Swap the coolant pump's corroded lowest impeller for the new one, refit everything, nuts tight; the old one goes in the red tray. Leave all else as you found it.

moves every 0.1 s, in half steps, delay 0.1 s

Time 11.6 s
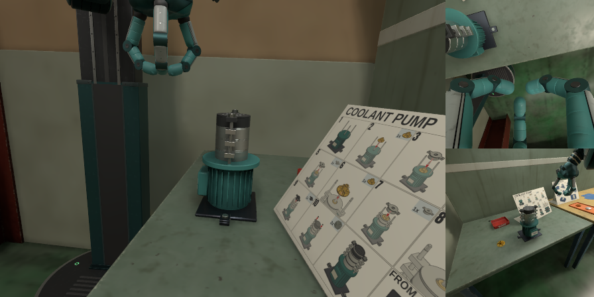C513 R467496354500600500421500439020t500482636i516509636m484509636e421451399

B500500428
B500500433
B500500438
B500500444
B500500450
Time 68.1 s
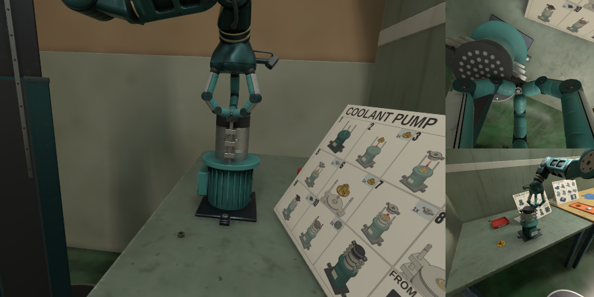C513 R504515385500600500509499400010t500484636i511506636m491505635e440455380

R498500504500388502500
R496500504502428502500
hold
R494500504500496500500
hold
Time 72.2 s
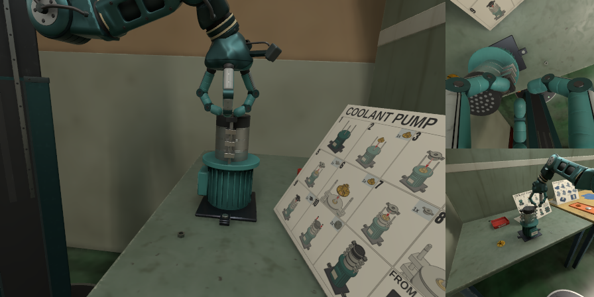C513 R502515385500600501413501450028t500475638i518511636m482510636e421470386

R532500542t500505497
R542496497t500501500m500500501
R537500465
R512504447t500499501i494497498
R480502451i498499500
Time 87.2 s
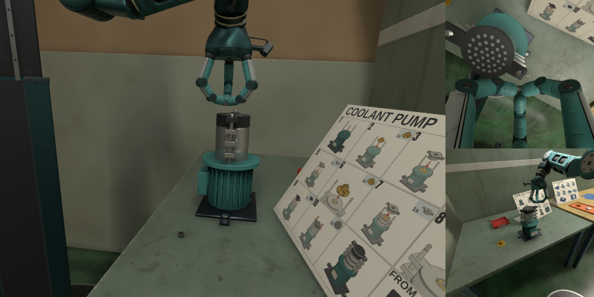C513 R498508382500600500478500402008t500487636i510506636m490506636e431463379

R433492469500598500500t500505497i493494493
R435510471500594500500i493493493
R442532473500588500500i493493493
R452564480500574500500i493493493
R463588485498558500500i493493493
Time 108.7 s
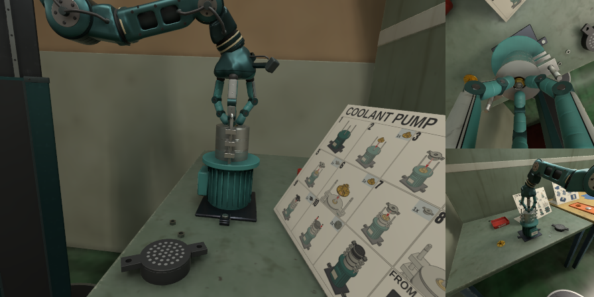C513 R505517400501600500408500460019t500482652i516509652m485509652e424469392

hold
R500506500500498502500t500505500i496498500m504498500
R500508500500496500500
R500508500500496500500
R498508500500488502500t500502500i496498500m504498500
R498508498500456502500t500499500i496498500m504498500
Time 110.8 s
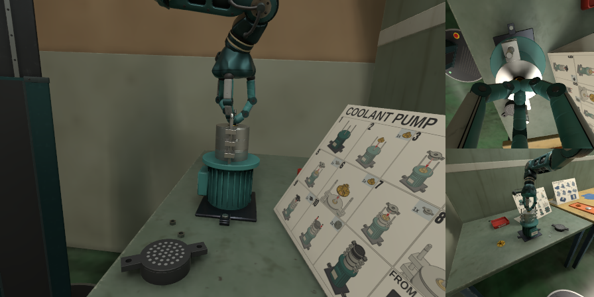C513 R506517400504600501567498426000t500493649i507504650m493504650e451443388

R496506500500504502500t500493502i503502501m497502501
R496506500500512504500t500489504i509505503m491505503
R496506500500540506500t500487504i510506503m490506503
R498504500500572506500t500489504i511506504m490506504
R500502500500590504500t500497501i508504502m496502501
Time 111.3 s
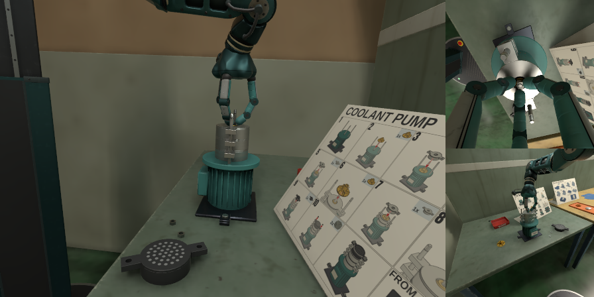C513 R505517400501600500543499410020t500482652i516509652m484509652e448448387

R498500500500592502500t500498501i501501501
R498502500502592500500i499499500
R498502500502592500500m501500500
R500500500500594500500t500501500i498499500
R500500500500588500500i499499500
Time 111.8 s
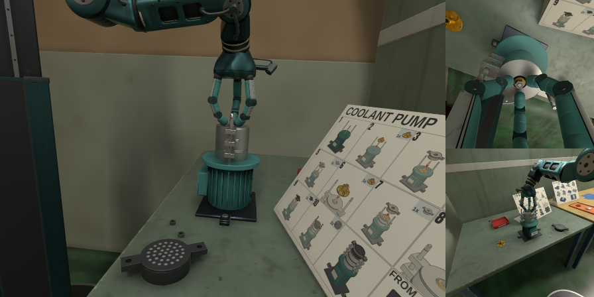C513 R505517400499600500462500407022t500480653i517510653m483510653e433462388

R500500502500554498500
R500500502500520498500
hold
hold
R491500489
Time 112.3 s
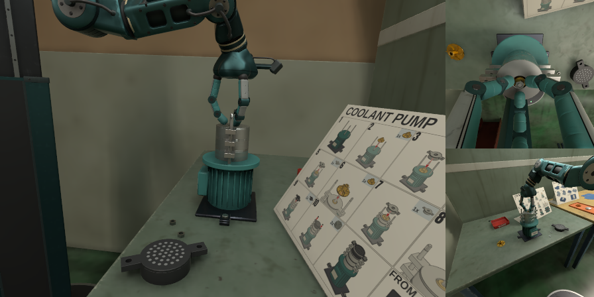C513 R505517400500600500441500419021t500481653i516509653m484509653e429465389

R482500481
R476500500
R478502522t500504499
R501502534t500505498
R529500532
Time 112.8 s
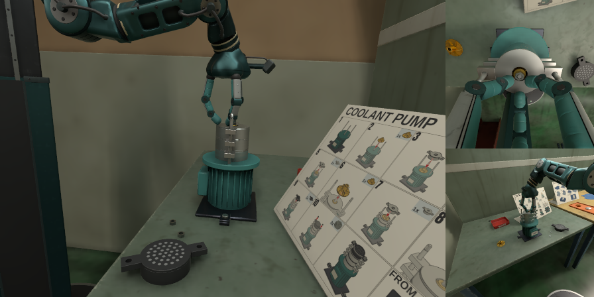C513 R501517402500600500441500419020t500482653i516509653m484509653e426467390

R549500512t500501499
R562502493t500499500i497498499
R534506471i495497498
R499500458i498499499
R466502457m506497498
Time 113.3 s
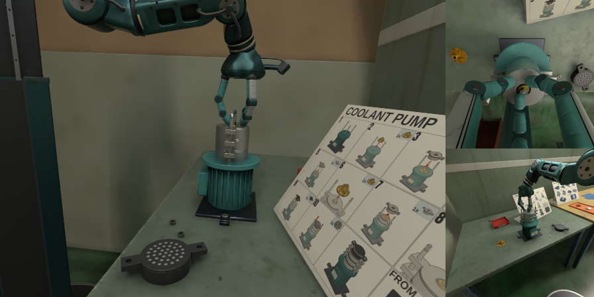C513 R509517399499600500441500419024t500482652i516509653m478512654e432463388

R452502476m508496498
R459502513m503498499
R471508542
R500510550t500504499m499500500
R531502540t500501500
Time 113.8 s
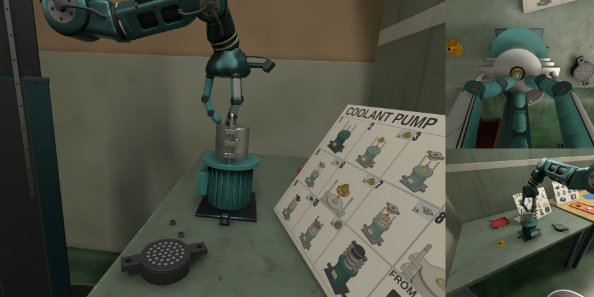C513 R501517402500600500441499419019t500482652i516509652m485509652e426467390

R549498512
R563500491t500499500
R538508471
R505504459
R469502458
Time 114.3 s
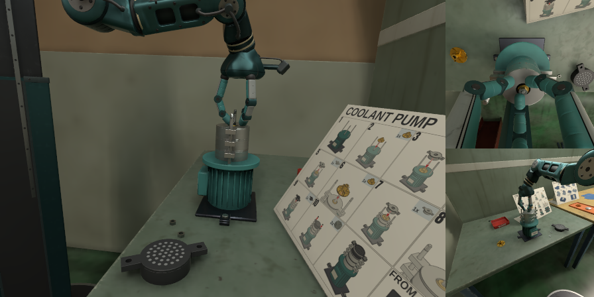C513 R509517399499600500441500419025t500482652i516509652m478513654e432463388

R452502476m508495498
R457502509m504498499
R471508538t500504499m501499500
R500510550t500504499
R531504542t500502500
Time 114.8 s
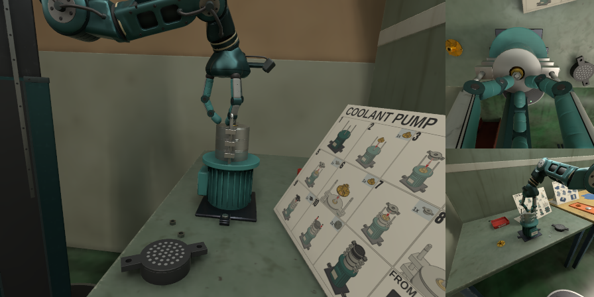C513 R501517402500600500441500419020t500482652i516509652m485509652e426467390

R549498512t500500501
R559500491t500499500
R532506469t500499500i494497498
R501502458i498499500
R469504458
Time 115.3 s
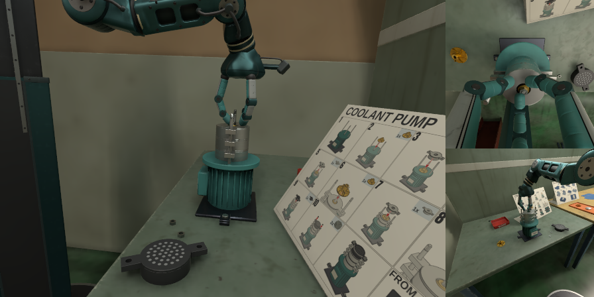C513 R509517399499600500441500419024t500481652i515509652m479512654e432463388

R452502476i501500500m507496498
R459502511
R469506541t500505499m501500500
R498510548t500504499
R529506540t500501500
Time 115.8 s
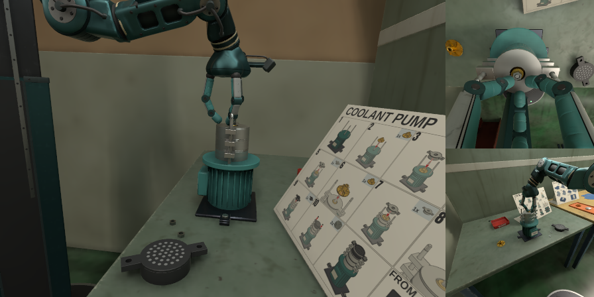C513 R501517402500600500441500419020t500482652i517510653m485509652e426468390

R549498512t500499500
R561500491i497498500
R536508469t500499500i494496498
R503502458i498499499
R469504458
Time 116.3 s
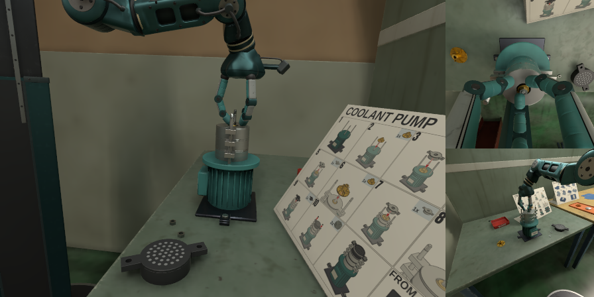C513 R509517399499600500441500419024t500481652i516509652m478512654e433463388

R452502478m507496497
R457502511m504498498
R469506539t500505499m501499499
R498510548
R527504540m499501501
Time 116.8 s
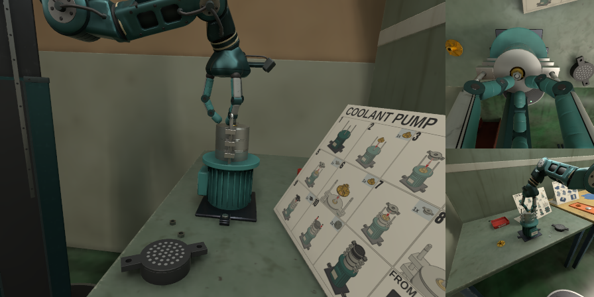C513 R501517402500600500441500419019t500482652i517510652m485509652e426468390

R531498506
R527500484t500499500i495497499
R512506481i493496498
R503502492i497498499
R496500496
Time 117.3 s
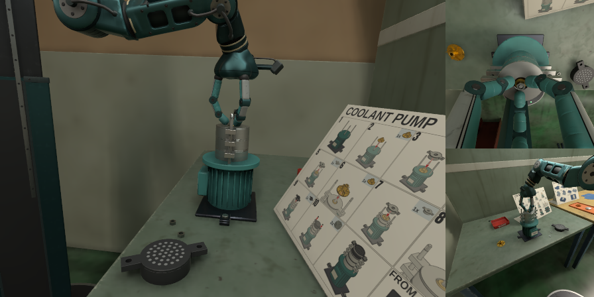C513 R506517400500600500441500419019t500482652i515509652m484509652e429465389

Ri501500500
hold
hold
R504500500
R504500500
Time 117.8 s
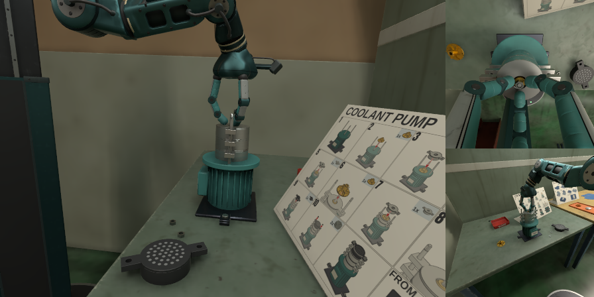C513 R505517400500600500441500419020t500482652i516509652m484509653e429465389

hold
hold
hold
R491500489
R483500483
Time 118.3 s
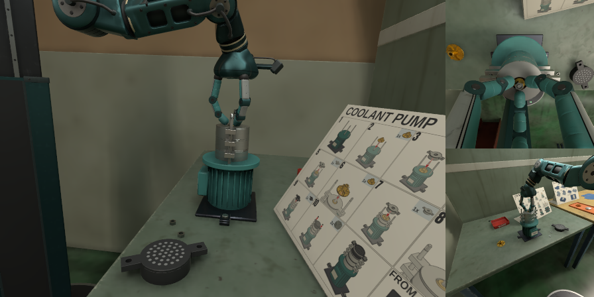C513 R505517399500600500441500419020t500482652i516509652m484509653e429465388

R476500500
R478502524
R499504534t500505499
R529500532
R549500512t500501500
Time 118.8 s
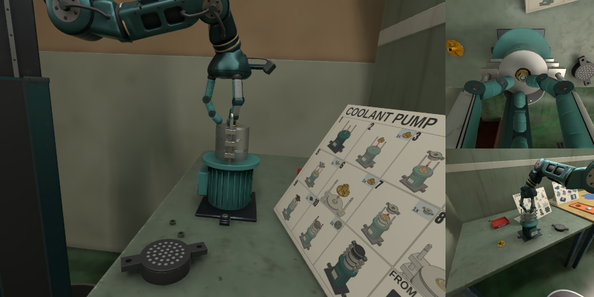C513 R503517402500600500440500420023t500482652i521512654m484509653e428466390

R554502492
R527504466t500499500i495497499
R496500452i498499500
R468502454m506496498
R456504475m508495497
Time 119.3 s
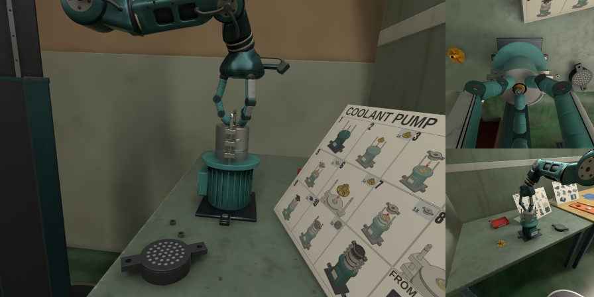C513 R507517397500600500441500419022t500482653i515509653m482510653e431464387

R461504513m503498499
R469506543i501500500
R490510553t500507498m499501500
R525502538
R545500512
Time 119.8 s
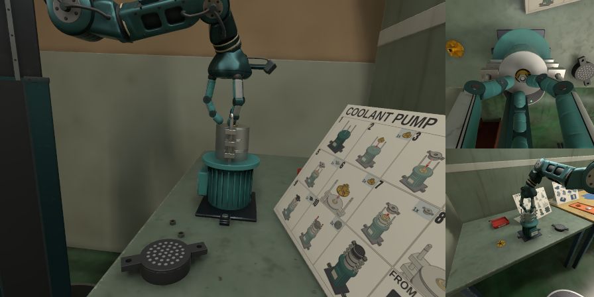C513 R503517403500600499440499420024t500482652i522513654m484509652e428466390

R553502488t500499500i493496498
R529504466i493496497
R498502454
R468504456i499500500m506497499
R454502478m508495498
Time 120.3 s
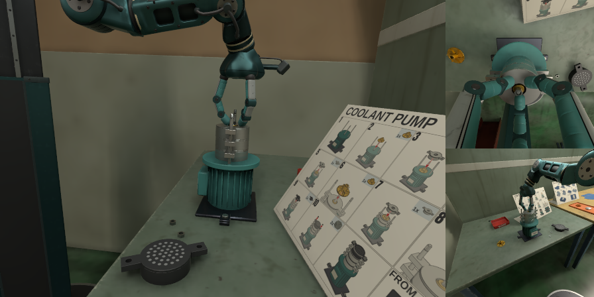C513 R507517397500600500441500419021t500482652i515508652m482511653e431464387

R461502513i501501501m504498499
R471504540m501500500
R494506551t500510497
R523500538t500507498
R543500513t500502499
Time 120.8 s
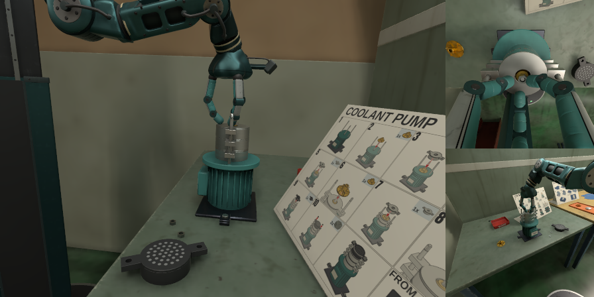C513 R503517403500600499440500420023t500483652i522512654m485509652e428466390

R551504488t500499500
R529504466t500498501i493496497
R498500454i497498499
R468502456i499500500
R454502478m508496497
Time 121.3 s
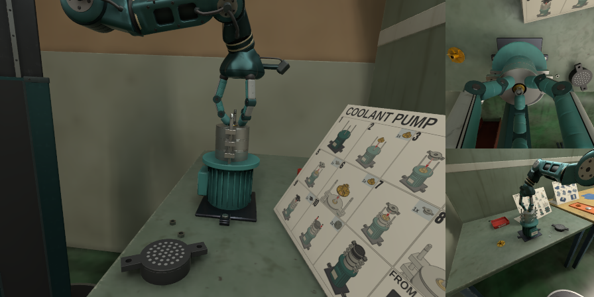C513 R507517397500600500441500419021t500482652i515509652m482510653e431464387

R461502511m503498499
R469506541m501500500
R494506551t500510497
R523502538t500506498
R545500512t500502499
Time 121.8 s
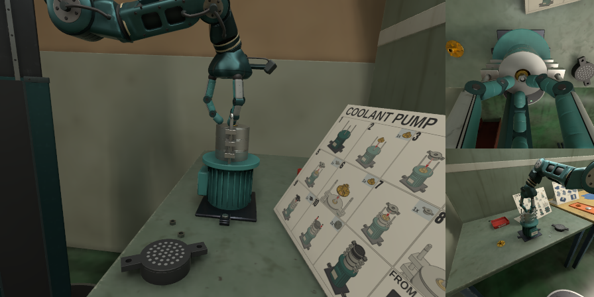C513 R503517403500600499440500420023t500483652i521512654m484509653e428466390

R551504488t500499500
R529504468i493496497
R498502456t500498501i498499499
R468502456
R458502475i501501500m508495497
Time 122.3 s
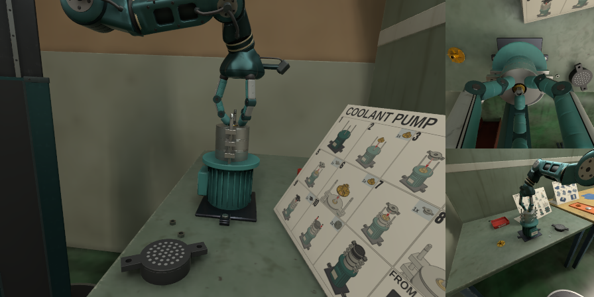C513 R507517397500600500441500419021t500482652i515509652m482510653e431464387

R479502508m503498499
R500506528t500505498
R506504528t500508497m499500500
hold
hold
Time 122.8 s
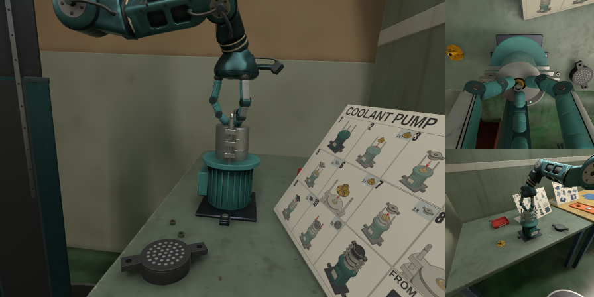C513 R506517400500600500441500419019t500483652i516509652m485509652e430465389

Rt500499500
R502500498
hold
Rt500499501
R498498502
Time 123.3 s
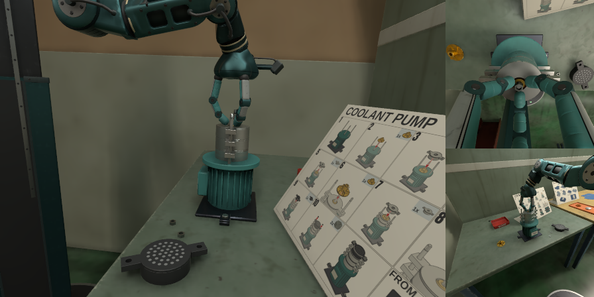C513 R506517400500600500441500419020t500482652i516509652m484509652e430465389

hold
hold
hold
hold
R493500491
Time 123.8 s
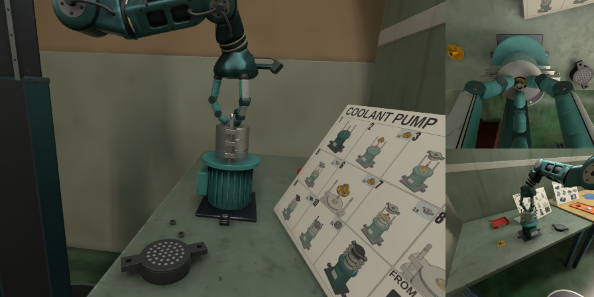C513 R506517400500600500441500419020t500481653i516509652m484509652e429465389

R483500483
R476500500
R476502522
R501502534t500505498
R529500532
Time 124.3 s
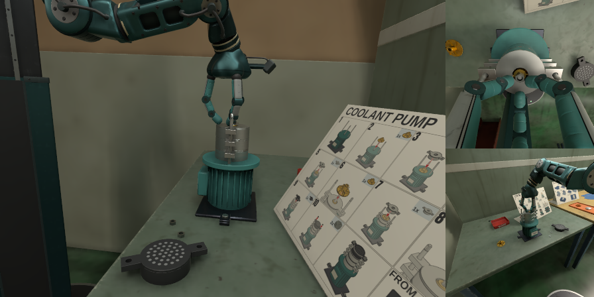C513 R501517402500600500441500419020t500482652i517510652m484509652e426467390

R551498514
R553502490t500499500i494497498
R529502466i493496498
R496500454i498499499
R466502455i499500500m505497499
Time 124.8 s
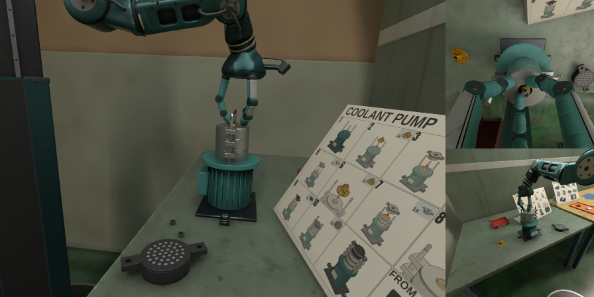C513 R509517400499600500441500419024t500482652i515509652m478513654e433463388

R454502475m508496498
R461502511m503498499
R471506538t500506498
R494504531t500510497m499500500
R521500506t500507498
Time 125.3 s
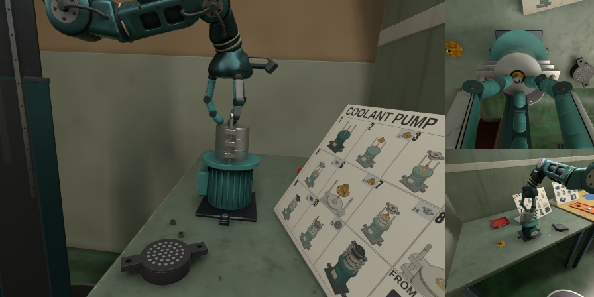C513 R502517401500600500441500419019t500482652i516509652m485509652e426467389

R525498492t500502499
Rt500499500
Rt500498501
hold
hold
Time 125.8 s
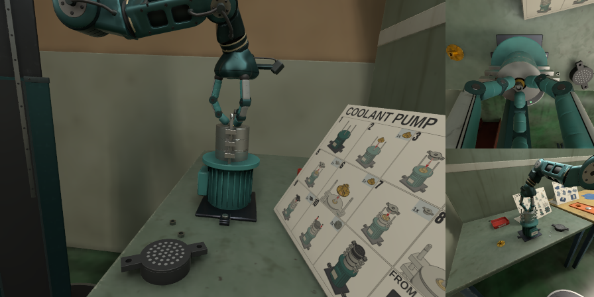C513 R506517400500600500441500419020t500482652i516509652m484509652e430465389

hold
R496500500
R498500500
R498500500
hold
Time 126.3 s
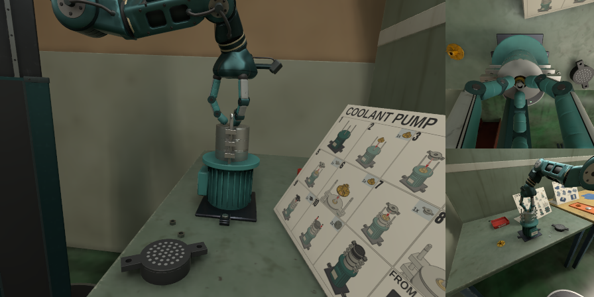C513 R505517400500600500441500419020t500482652i516509652m484509652e429465389

hold
hold
R500500500500514500500
R502500500500532500500
R500500500500550500500
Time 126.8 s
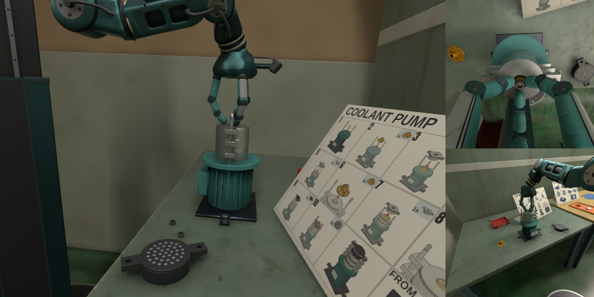C513 R505517400500600500433500426020t500482652i516509652m484509652e428466389

R500500500500564500500
R498500502500568500500
R500498502500564498500
R500500500500550500500
R500500500500532500500
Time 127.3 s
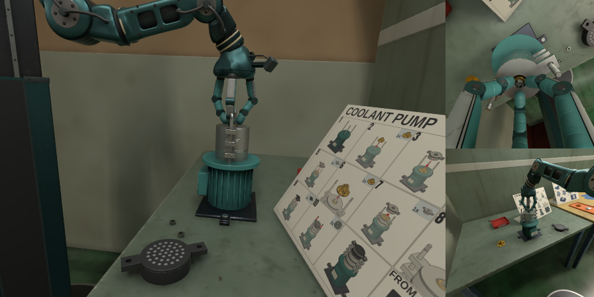C513 R505517400500600500404500472020t500482652i516509652m484509652e423469393

R500500500500516500500
hold
hold
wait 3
R502502498
hold
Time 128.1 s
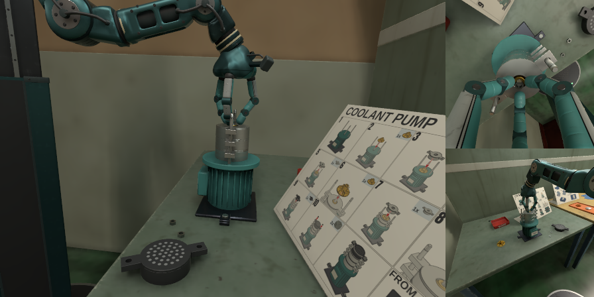C513 R505517400500600500402500479020t500482652i516509652m484509652e423469393

hold
hold
R500500500500498500500t500503500i498499500m502499500
R500500500500496500500t500505500i496498500m504498500
R500500500500496500500t500505500
R500500500500488500500t500505500i496498500m504498500
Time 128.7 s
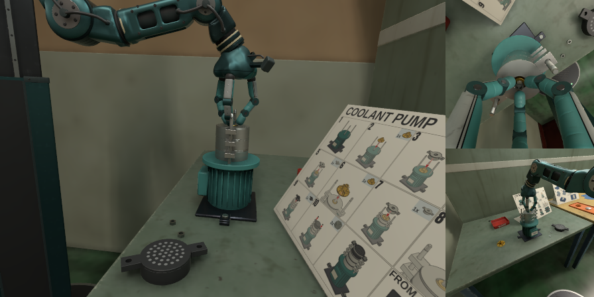C513 R505517400500600500403500477015t500485653i514508652m486508652e423469393

R498500500500452500500t500500499i496498500m504498500
R498500500500412500500t500499499i495497500m504498500
R498500498500392500500i500500499m504497500
R500500500500386500500t500506498i497498498m503498498
R502502500500386500500t500510497i493496496m506496496
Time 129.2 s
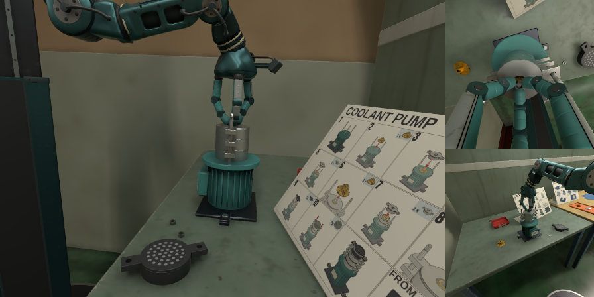C513 R505517400500600500435500424012t500483653i512507653m490506653e430465389

R504500500500386500500t500513495i487492493m509495494
R502500500500386500500t500511495
R502500500500386500500i487491492
R502500500500386498500t500509496i488492493
R500500500500394496500i488492493
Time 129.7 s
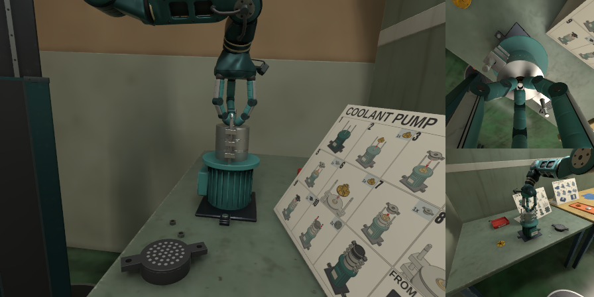C513 R505517400501600500532500405008t500487652i512507653m490506652e447449387

R498498502500432496500
R498498502498472500500
Rt500508496i488492493m510494494
R498500502498500500500
hold
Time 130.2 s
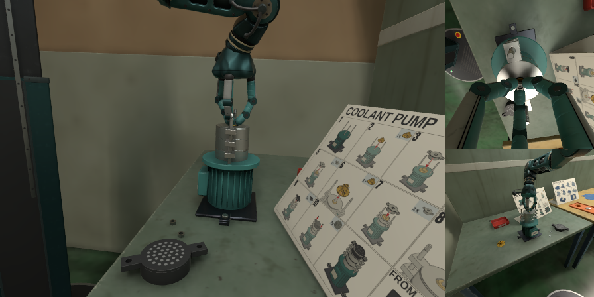C513 R505517400502600501568499426008t500488652i512507653m490506652e452442389

hold
R500500500498502500500t500506497i491494495m508496495
R500500500498504500500t500502499i497498498m503498498
R500500500498506500500t500499500i501500500m499500500
R500500500498514500500t500499500i501501500m499501500
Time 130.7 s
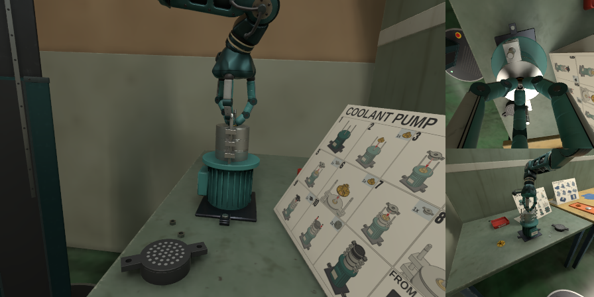C513 R505517400502600501566499425010t500487652i512507653m489506652e452442388

R500500500498550502500t500498500i501501500m499501500
R500500500500590504500t500497500i502501500m498501500
R500500498502610504500
R498500498502614500500m498501500
R498500500500612500500
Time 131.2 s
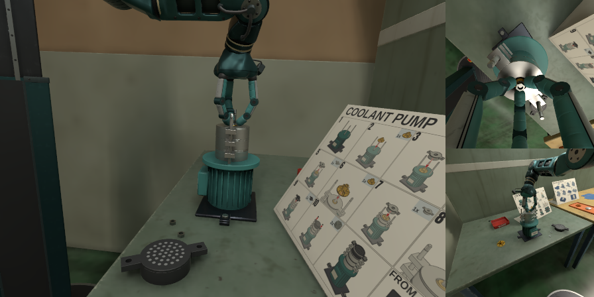C513 R506517400500600500508500400016t500484652i515508653m487508652e439457387

R498502500500614500500
R500500502500614500500t500499500
R498502502500614500500
R498500502500612500500
R500500500500606498500
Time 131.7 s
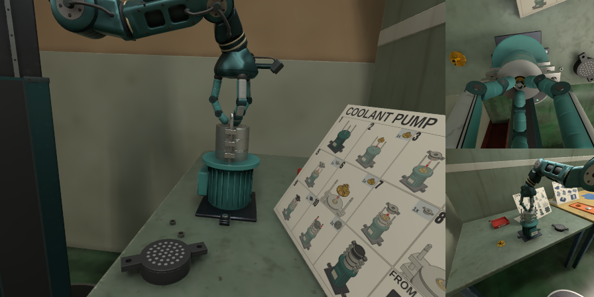C513 R505517400499600500419500442017t500483652i515509653m485508653e425468391

R500500500500568498500
hold
R500502500498504500500
hold
hold
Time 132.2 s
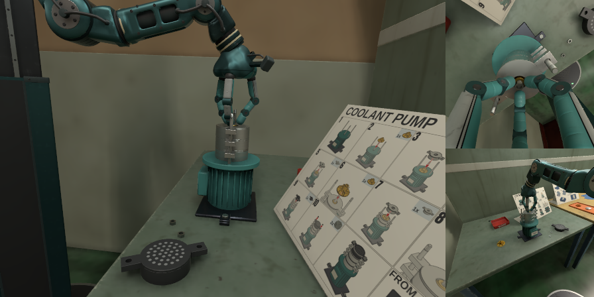C513 R505517400501600500402501479018t500483652i515509653m485508653e423469393

R500500500500498500500t500503500i497498500m503499500
R500500500500496500500t500505500i495497500m504497500
R500500500500494500500
R498500500500488502500t500501500i495497500m505497500
R498502500500452502500t500501499i498499499m501499499
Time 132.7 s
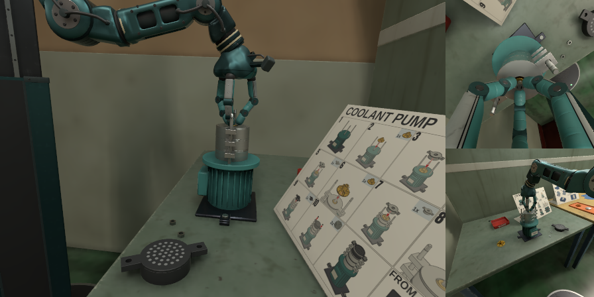C513 R505517400501600500403501476011t500486653i512507653m488507653e423469393

R498502500500412500500t500505498i494496497m505497497
R500502498500392500500t500509496i490494494m508495495
R500500500500386500500t500511495i488493493m510494494
R500500500500386500500
R500500500502386500500i488493493
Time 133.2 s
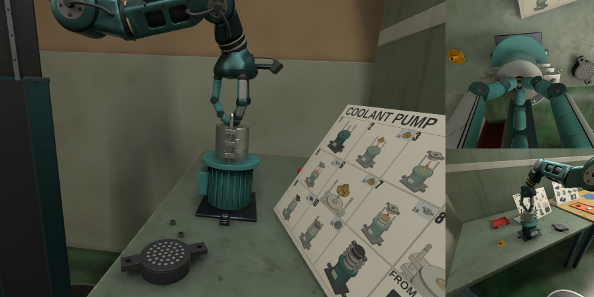C513 R505517400500600499453499412008t500486652i511506653m490506652e433463388

R500500500500386500500
R500500500500386500500
R500500500500388498500
R498498502500394494500
R498494502500432494500
